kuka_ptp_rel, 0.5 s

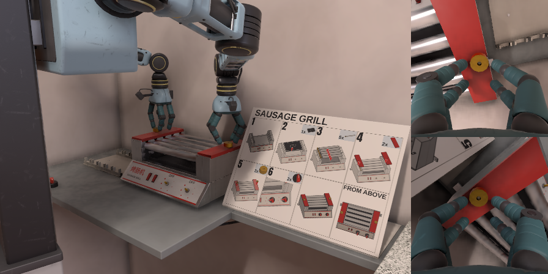R joints 74 -11 -100 49 82 -74 -94, 490 90 168, 0 1 -100, -91 41 0, 33, tips 19 -25 131, 19 25 131, -19 25 131, -19 -25 131. L joints 50 74 -73 102 75 -72 -62, 421 380 168, -1 0 -100, 2 100 0, 34, tips 18 25 131, 19 -25 131, -19 -25 131, -19 26 131. Torso joints 903. Base. Camera -187 -763 445, 56 79 -24, 82 -58 -1

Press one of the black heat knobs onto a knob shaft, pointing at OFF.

R: PTP_REL {A1 10.97, A2 16.75, A3 2.63, A4 32.35, A5 -1.93, A6 -1.97, A7 -3.14}
L: PTP_REL {A1 -1.43, A2 8.08, A3 -2.97, A4 19.59, A5 -9.91, A6 -7.96, A7 -8.65}
L: GRIP(23.0)
L: SET_thumb({thumb_x -0.1, thumb_y -6.0, thumb_z 0.5})
L: SET_index({index_x 0.0, index_y 6.6, index_z 1.1})
L: SET_middle({middle_x 0.0, middle_y 5.2, middle_z -0.4})
L: SET_ring({ring_x 0.0, ring_y -5.3, ring_z -0.3})
SET_torso({t1 -0.9})
SET_base({forward 0.2, left 0.1, turn_left 0.04})
